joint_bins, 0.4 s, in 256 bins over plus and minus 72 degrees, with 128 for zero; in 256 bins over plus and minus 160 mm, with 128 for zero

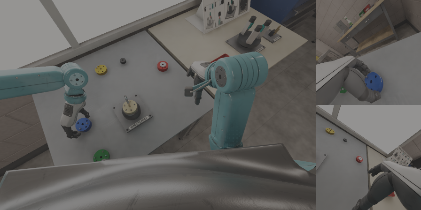R joints 13 -4 -17 144 -13 -115 7, 380 -156 961, -1 0 -100, 100 0 -1, 96, tips 15 -12 123, 21 106 124, 4 106 125. L joints 78 46 -105 102 91 -97 -147, 330 289 826, 0 0 -100, 90 -44 -1, 61, tips 15 -10 125, 21 -85 126, 4 -86 125. Torso joints 323. Base. Camera 125 -6 1358, 44 -4 -90, -9 -100 0

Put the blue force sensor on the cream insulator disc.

128 128 128 128 128 128 128 255 128 128 128 128 128 128 128 128 128 127 127 128 126 127 129 127 95 130 102 123 128 145 125 128 137 126 128 128 128 128
